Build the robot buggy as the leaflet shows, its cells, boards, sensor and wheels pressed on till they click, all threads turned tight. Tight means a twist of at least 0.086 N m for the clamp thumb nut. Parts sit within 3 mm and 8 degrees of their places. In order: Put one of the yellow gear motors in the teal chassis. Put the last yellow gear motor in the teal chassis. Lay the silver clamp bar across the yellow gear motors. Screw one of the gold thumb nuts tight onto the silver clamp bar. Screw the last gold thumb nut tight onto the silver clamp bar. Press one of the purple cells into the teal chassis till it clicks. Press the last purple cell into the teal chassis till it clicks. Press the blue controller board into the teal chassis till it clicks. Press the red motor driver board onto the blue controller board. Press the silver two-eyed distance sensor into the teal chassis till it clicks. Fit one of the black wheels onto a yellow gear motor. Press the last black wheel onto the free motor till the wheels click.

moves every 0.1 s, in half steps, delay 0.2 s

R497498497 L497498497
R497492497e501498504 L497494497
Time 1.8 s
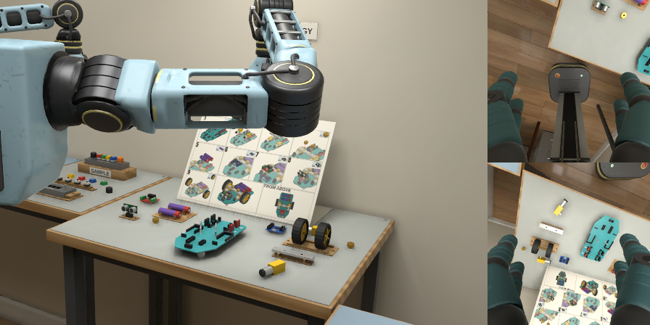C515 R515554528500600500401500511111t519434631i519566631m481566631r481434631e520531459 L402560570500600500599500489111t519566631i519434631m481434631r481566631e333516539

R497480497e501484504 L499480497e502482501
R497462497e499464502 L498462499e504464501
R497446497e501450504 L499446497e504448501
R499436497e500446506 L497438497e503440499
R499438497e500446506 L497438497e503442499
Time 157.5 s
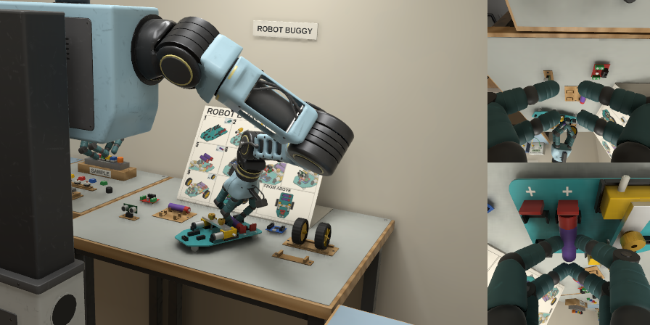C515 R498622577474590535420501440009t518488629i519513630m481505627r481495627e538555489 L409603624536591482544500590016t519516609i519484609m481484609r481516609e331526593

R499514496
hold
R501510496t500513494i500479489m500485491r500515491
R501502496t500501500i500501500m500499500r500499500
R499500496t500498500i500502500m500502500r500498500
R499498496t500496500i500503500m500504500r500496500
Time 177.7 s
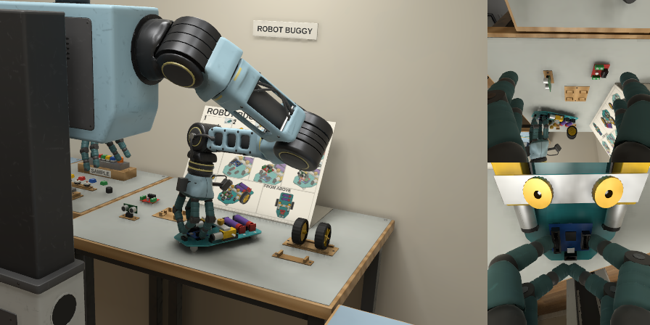C515 R474625556486598487560498420033t518478630i519528631m481506626r481494626e532558507 L409603624536591482544500590111t519566631i519435631m481434632r481566631e331526593

R503494497t500497500i500503500m500506500r500494500 L546526508506560508500t500489500i500511500m500511500r500489500
Rt500495500i500505500m500507501r500493501 L555530506510578509500t500489499i500510499m500510499r500489499
Rt500482501i500517500m500527505r500474505 L555530504512588510500t500489499i500510499m500510499r500489499
R499496496t501472500i500523500m500536505r500465505 L554530502512592508500t500489500i500511500m500510500r500489500
R499488496t501481501i500516500m500532504r500468504 L549530503514594509500t500494500i500511500m500511500r500490500
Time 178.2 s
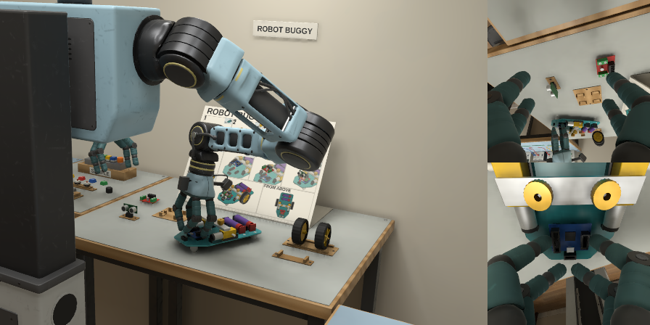C515 R475624556485598486560498420042t518473630i519532631m481512626r481488626e532558506 L416607626525593474573500569081t519548631i519450631m481450631r481549631e341529599

R499476497i500506500m500521501r500479501 L549532503515594505500t500494500i500505500m500505500r500494500
R501452498500492500500 L549532505516594503500i500505500m500505500r500495500
R507430498501478498500t500501500i500499500 L549534505516594501500t500496500i500505500m500505500r500495500
R529406501503450497500 L549534503516590501500t500487498i500520497m500520497r500480497
R555392504506424495500 L547534502515582498500t500495500i500507500m500506500r500493500
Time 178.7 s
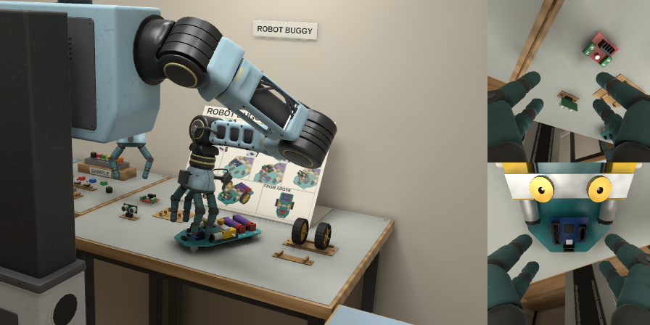C515 R475619556485598486562498421081t519451631i519549631m481547631r481453631e533557506 L426614627502596474600500508061t519538631i519461631m481461631r481538631e361533605

R588408506509402497500 L541534502511566497500t500502500i500497500m500498500r500503500
R613436508509392497500 L531534501509548497500t500507501
R625466507511386497500 L519524500505530497500
R629484508511386499500 Lm500497500
R629494508511386499500 L503504499
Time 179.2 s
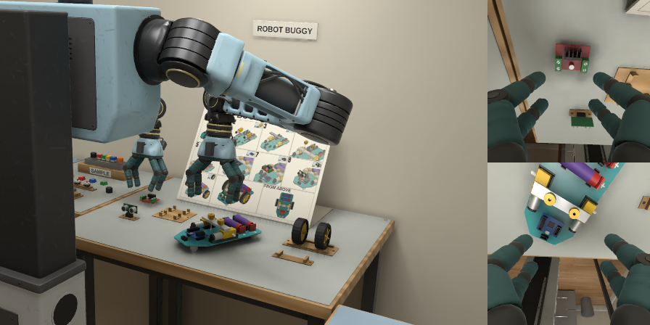C515 R490601557496599486595500469080t519452631i519548631m481548631r481452631e540546506 L434622628492598483591500459054t519536631i519465631m481465631r481535631e375536605

R631498509512386502500
R636500508511384504500
R639500509511386505500
R639502509509394505500
R633504510508406507500
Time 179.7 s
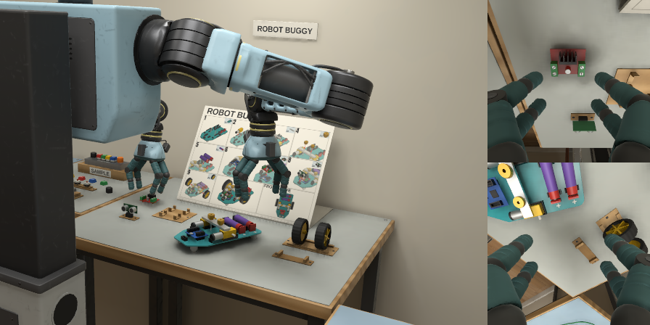C515 R518600559502600495587501549080t519452631i519548631m481548631r481452631e546536494 L435623628492598484589500455057t519537631i519463631m481464631r481536631e377537605

R613510508505428504500
R586514506503448503500
R549512503502470501500
R523506501
R504502499
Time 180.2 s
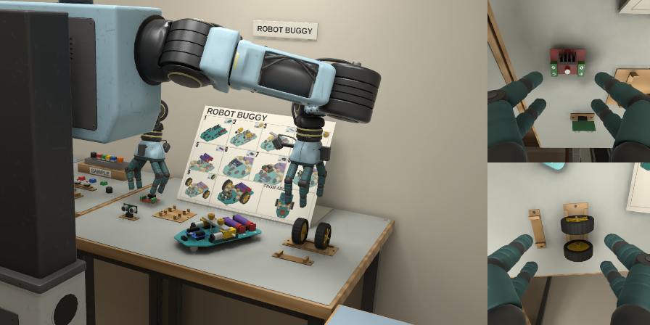C515 R542602561499600499548501588080t519452631i519548631m481548631r481452631e547532487 L435623628492598484589500455057t519537631i519463631m481464631r481536631e377537605

hold
hold
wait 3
R496498501
hold
hold
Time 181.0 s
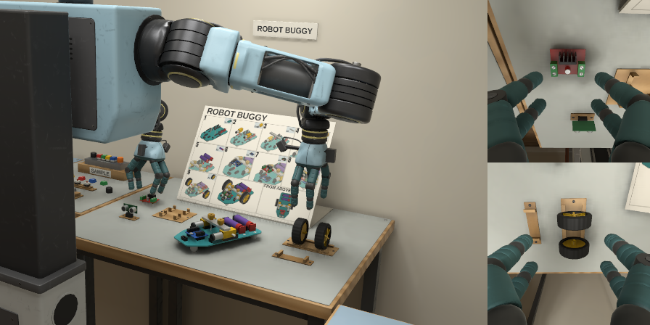C515 R544603561500600500545500589080t519452631i519548631m481548631r481452631e547532486 L435623628492598484589500455057t519537631i519463631m481464631r481536631e377537605

hold
hold
L494510498
L492522498500498500500
L494532498
L496534499
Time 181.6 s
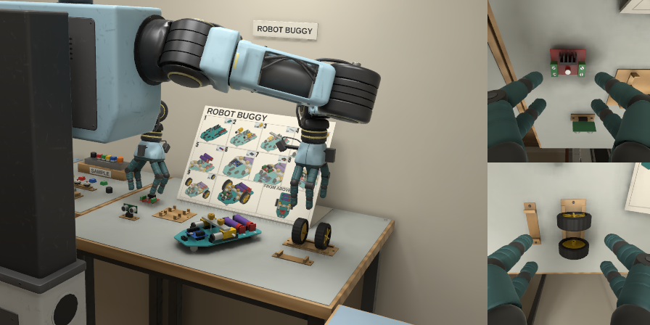C515 R544603562500600500545500589080t519452631i519548631m481548631r481452631e547532487 L435623628492598484589500455057t519537631i519463631m481464631r481536631e377537605

L499530497
L499522497
L497512497
L496506499
hold
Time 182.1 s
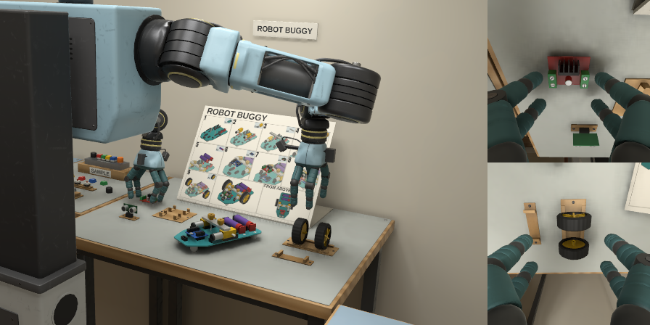C515 R544603562500600500545500589080t519452631i519548631m481548631r481452631e547532487 L435630628492598484590500456057t519537631i519463631m481464631r481536631e379541604

hold
hold
Lt500494500i500506500m500506500r500494500
Lt500488500i500512500m500512500r500488500
Lt500488500i500512500m500512500r500488500
Lt500488500i500512500m500512500r500488500
